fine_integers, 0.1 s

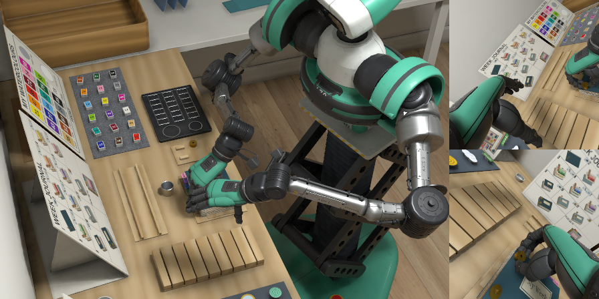R 456 -63 53, 0 -1 -100, 100 -10 0, 14, tips 17 32 124, 23 63 125, 6 59 124, -10 43 56, -22 42 51. L 539 90 206, 12 -19 -98, -56 80 -22, 96, tips 15 12 123, 21 -106 124, 4 -106 125, -13 -107 122, -28 -104 102. Base. Camera 1242 1022 1553, -44 -56 -70, -79 61 1
45557,-6256,5315,23209,21078,-55,1374,1653,3214,12364,2302,6265,12531,587,5911,12357,-976,4288,5567,-2187,4155,5112,53889,8988,20629,-9291,29241,-3326,9600,1510,1202,12308,2107,-10568,12422,400,-10622,12529,-1251,-10689,12155,-2812,-10439,10221,0,0,0

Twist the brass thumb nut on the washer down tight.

45722,-6125,5361,20593,23686,-168,1166,1653,3114,12364,2402,6265,12531,587,6011,12357,-985,4308,5533,-2151,4156,5116,53915,8999,20640,-9291,29242,-3327,9600,1510,1202,12308,2107,-10568,12423,400,-10622,12529,-1251,-10689,12155,-2812,-10439,10221,3,7,4
